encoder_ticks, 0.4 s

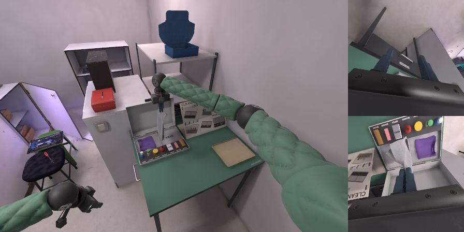R joints 71 24 -70 81 70 -97 39, 904 -58 328, 4 1 -100, -23 97 0, 3. L joints 23 72 -60 136 40 -66 23, 486 304 140, 28 -12 -95, 67 73 11, 60. Torso joints 930. Base. Head -10 37. Camera 150 -11 853, 78 -14 -61, -17 -98 0
2860,2326,1251,2971,2841,950,2489,3,2312,2862,1369,3598,2497,1292,2307,60,930,0,0,2048,1934,2469

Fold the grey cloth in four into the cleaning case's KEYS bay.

2839,2275,1231,2848,2812,990,2426,0,2312,2861,1369,3600,2496,1289,2310,60,930,0,0,2048,1935,2468
